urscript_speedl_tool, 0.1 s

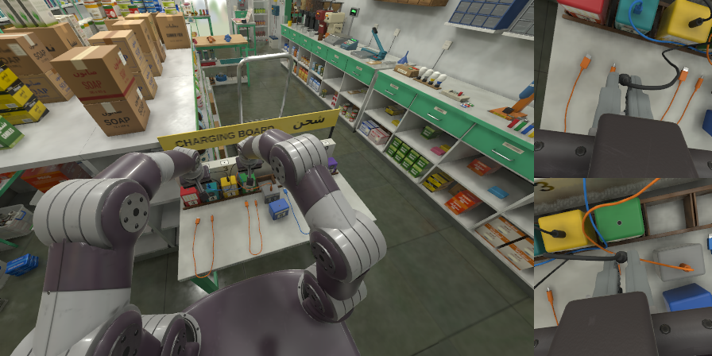R -81 566 551, -11 90 42, 96 -1 27, 11. L -256 540 441, -14 93 34, 93 1 36, 10. Base. Camera 774, 0 74 67, 100 0 0

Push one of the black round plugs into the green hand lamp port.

speedl(in_tool([0.036, -0.005, 0.185, 0.04, 0.17, -0.11]), a=5) # right
rq_move(255) # right
speedl(in_tool([0.000, 0.000, 0.000, 0.00, 0.00, 0.00]), a=5) # left
rq_move(255) # left
set_base([0.000, 0.000, 0.00])
